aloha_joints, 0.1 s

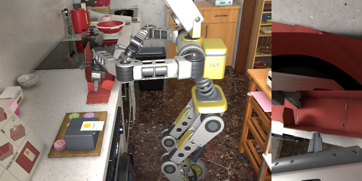R joints 84 42 -83 126 -123 75 -121, 442 -67 55, 52 27 -81, 45 -89 0, 0. L joints 90 15 -90 71 -98 85 -116, 550 51 18, 17 1 -98, 12 -99 1, 2. Torso joints 369. Base. Camera 174 1309 684, 11 -88 -47, -99 -10 -5
[1.573, 0.255, -1.578, 1.245, -1.715, 1.486, -2.026, 0.02, 1.463, 0.725, -1.454, 2.191, -2.138, 1.316, -2.106, 0.00, 0.369, 0.000, 0.000, 0.000]

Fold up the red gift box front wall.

[1.551, 0.271, -1.608, 1.288, -1.770, 1.432, -1.996, 0.00, 1.475, 0.702, -1.445, 2.113, -2.113, 1.297, -2.158, 0.00, 0.368, 0.000, 0.000, 0.000]
